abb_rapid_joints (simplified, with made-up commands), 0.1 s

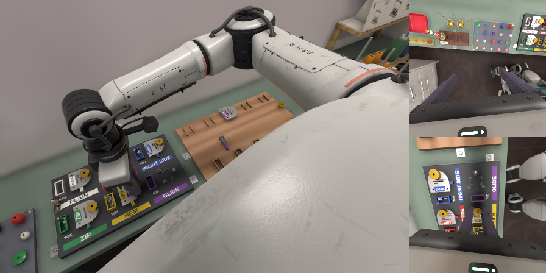R joints 83 24 -97 105 -99 82 -165, 404 -60 33, 0 0 -100, -91 41 0, 24. L joints -1 120 14 105 122 -94 20, 357 421 304, 0 0 -100, 0 -100 0, 128. Torso joints 358. Base. Head -42 52. Camera 126 -50 510, 46 -41 -79, -67 -74 0
T_ROB_R: MoveAbsJ [82.9,24.4,-96.7,104.6,-99.0,82.1,-164.6], v10, fine, tool0;
T_ROB_R: g_MoveTo 23.8;
T_ROB_L: MoveAbsJ [-0.5,119.8,14.4,105.0,122.3,-94.0,20.3], v10, fine, tool0;
T_ROB_L: g_MoveTo 128.0;
Set_torso [358.2];
Set_base [0.0,0.0,0.0];
Set_head [-42.1,52.1];

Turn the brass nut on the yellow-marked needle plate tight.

T_ROB_R: MoveAbsJ [82.7,24.4,-96.8,104.5,-99.2,82.0,-152.0], v10, fine, tool0;
T_ROB_R: g_MoveTo 19.5;
T_ROB_L: MoveAbsJ [-0.5,119.6,14.2,105.2,122.1,-93.8,20.4], v10, fine, tool0;
Set_torso [360.0];
